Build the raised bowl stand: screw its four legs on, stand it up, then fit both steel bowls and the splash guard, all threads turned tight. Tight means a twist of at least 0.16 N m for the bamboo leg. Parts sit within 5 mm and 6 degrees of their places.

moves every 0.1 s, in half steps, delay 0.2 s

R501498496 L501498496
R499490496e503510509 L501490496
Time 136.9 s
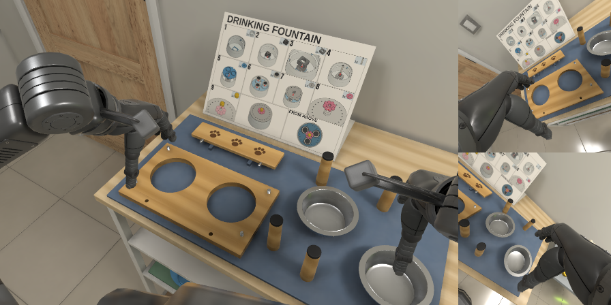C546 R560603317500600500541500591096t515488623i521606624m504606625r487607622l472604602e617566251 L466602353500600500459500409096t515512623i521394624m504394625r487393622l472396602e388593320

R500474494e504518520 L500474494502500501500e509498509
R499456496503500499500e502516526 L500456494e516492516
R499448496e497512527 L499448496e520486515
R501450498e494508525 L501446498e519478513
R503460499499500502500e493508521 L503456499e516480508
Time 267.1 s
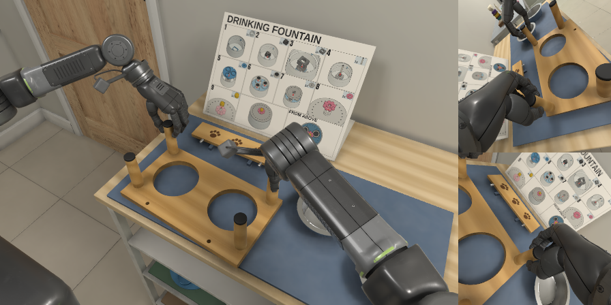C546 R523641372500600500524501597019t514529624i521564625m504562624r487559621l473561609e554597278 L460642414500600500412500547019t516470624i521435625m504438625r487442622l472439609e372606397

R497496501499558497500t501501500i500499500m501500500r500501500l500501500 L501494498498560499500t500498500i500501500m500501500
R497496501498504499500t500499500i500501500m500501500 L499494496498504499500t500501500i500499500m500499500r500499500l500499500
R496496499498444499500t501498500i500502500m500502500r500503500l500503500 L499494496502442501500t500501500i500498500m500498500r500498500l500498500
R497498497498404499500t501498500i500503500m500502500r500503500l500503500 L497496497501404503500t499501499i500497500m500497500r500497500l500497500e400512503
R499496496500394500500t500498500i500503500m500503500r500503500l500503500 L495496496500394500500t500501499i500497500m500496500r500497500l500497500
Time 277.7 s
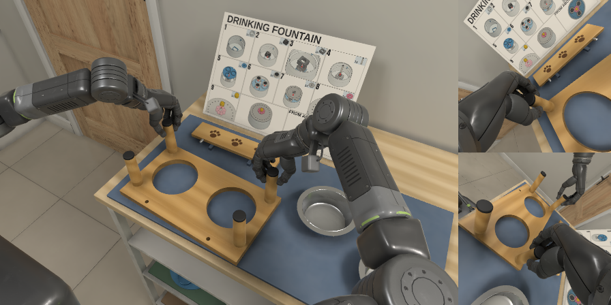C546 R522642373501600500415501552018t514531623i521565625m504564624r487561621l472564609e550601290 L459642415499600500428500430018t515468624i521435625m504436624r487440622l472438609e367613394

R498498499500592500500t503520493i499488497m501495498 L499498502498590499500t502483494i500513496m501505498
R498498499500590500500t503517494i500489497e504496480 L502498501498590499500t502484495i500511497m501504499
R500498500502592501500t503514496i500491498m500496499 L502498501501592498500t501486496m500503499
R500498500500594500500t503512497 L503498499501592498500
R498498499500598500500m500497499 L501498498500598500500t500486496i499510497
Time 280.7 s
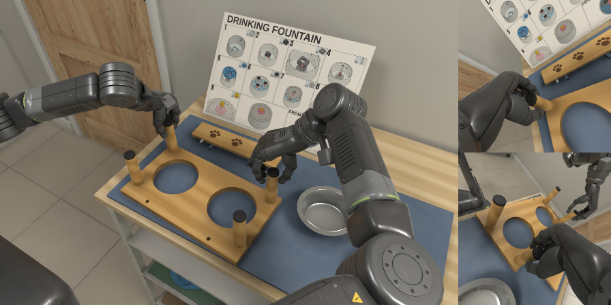C546 R522641374500600501400500508025t515526625i521567626m504567625r487567621l473569609e546601297 L460641415501600500468501405023t515471625i521433626m504434626r487433622l472431609e372614394

Rt501519494i499491497m500496498 Lt502482494i499509497m500503498
R499498497499520497500t503530488i499485495m500493497 L498498499499522502500t503477492i499513496m500505498
R498498499499564497500t504530487i500484494m500493497e531502445 L500498500499566502500t504475490i499516495m500506498
R498498499501600498500t504529488i499481494m500494499r500498500l500498500 L498498499500600500500t503477491r500501500l500501500
R497496497500614500500 L498498499501612498500t502484495i500512496m500504499r500502500l500502500
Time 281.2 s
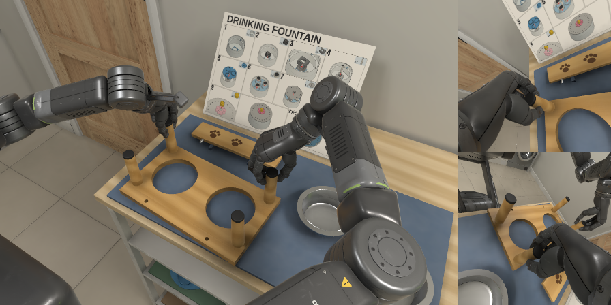C546 R522642373500600500400500504018t514532623i521566625m504562623r487562621l473564609e544600302 L459642415500600500471500404018t515468623i521434625m504436624r487438622l473436609e377615394

R496496499502610501500t506526490i499482494m501496499e532490416 L500498500499610497500i499513496e444478498
R497498501502600501500t506523492i499486496m501497499 L501498498498602499500t502483494e465456505
R497498501500594500500t506518494i499489497m501499500 L500498500501594498500t503482494m501505499e485456508
R497498501500590500500t505513496i499492498m500501500 L502498501501588498500
R497498501500588500500t505510497i499493498e504496489 L503498499499588497500t502483495i500512497m501504499
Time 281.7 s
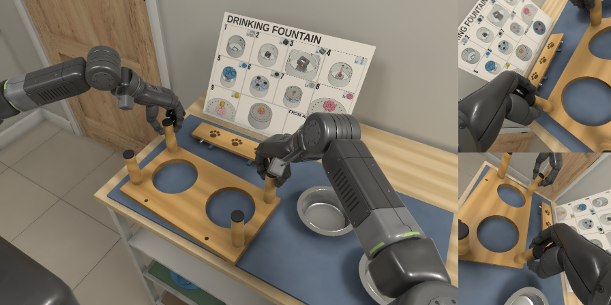C546 R522642373500600500444500583017t513531624i522565625m504561624r487560621l473562609e553599280 L459642415499600500406499467018t514468624i521434625m503436625r487440622l473438609e361609394

R497498501501588498500t505508498i499495498m500501500 L503498497498588499500t501484495m500503499
R497498501501594498500t505510498i499493498 L503498497500594500500i500510497m500502499
R497498503501600498500t505515496i500491498m500499500 L501498496500600500500t500486496i500509498
R497498503500606500500t506521493i500489497m500497499 L501498496500608500500t500487496i500508498m501501499
R497498503498612499500t506519494i500490497 L502498494500614500500t500489497i499507498
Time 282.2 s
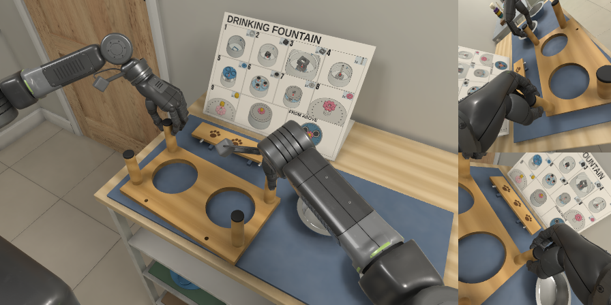C546 R522642373500600500522500598020t513529624i521564625m504563624r487560621l473562609e554597278 L459642416500600500410500544018t516469624i521435625m504437625r487440622l473438609e369607396

R497496501499584497500t503508498i499496499m500499500 L502496494498586499500t500495499i499503499m500501500e596472496
Rt500499500i499500500m500501500 Lt500499500i500499500m499500500
R498494499499478497500t501498500i500501500m500501500r500501500l500501500 L500496494501478503500t499500500m499498501r500499500l500499500
R498496499498424499500t501497500i500501499m500502499r500502500l500502500 L498498493501424503500t499500499i500498500m500497500r500498500l500498500
R499496497500398500500t501497500i500502500m500502500r500503500l500503500e527492427 L496498494499398502500t499500499i500497500m500497500r500497500l500497500e394522501
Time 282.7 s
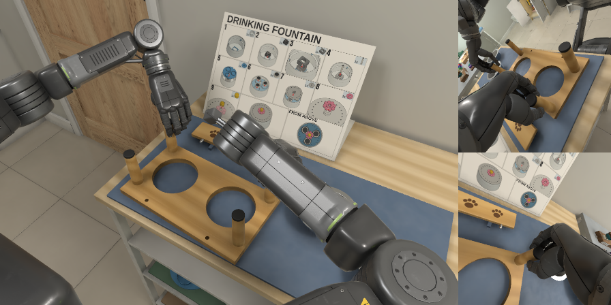C546 R521641374500600500575500566021t513529624i521565625m504564625r487560621l473562609e549599292 L460641416501600499455501589021t517472625i521434626m504437624r487440622l473438609e391603396

R501498496500394500500t500496500i500504500m500504500r500505500l500505500e522484434 L495498496500392500500t501502499i500496500m500496500r500495500l500495500
R503496499502398501500t501496500i500504500m500505500r500510500l500510500 L497498497500398500500t500505500i500496500m500495501r500491500l500491500
R504498501502406501500i500503500m500504500 L499498497500406500500r500491500l500491500
R502500501502412501500m500503501 L499500497498412499500
R502500501500412500500 L499500497499412497500t500501500
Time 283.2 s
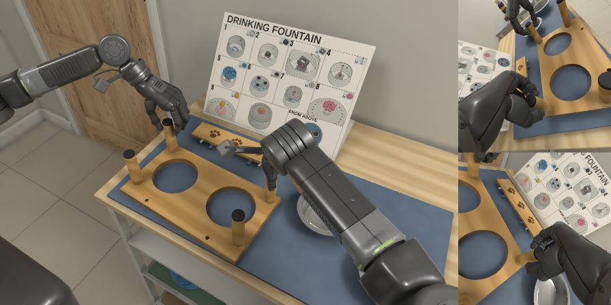C546 R521641373500600500498500600031t514523624i521570625m504569624r487569621l472571609e554596278 L459641416500600500403500523031t515476624i521430626m504431625r487432622l473430610e368606396

R500496500500410500500i500501500e493506527 L497498497500412500500e488526492
R501496498500408500500 L499496497500408500500m500499500e516556489
R501498498500398500500e476520566 L499498497500398500500e539556492
R498498499502388501500t501502500i500497500m500497500r500497500l500497500 L498498499500386500500t500497500i500504500m500504500r500504500l500503500
R496500499501382503500t501504500i500496500m500495500r500495500l500495500 L499498497500382500500t500496500i500506500m500505500r500506500l500504500
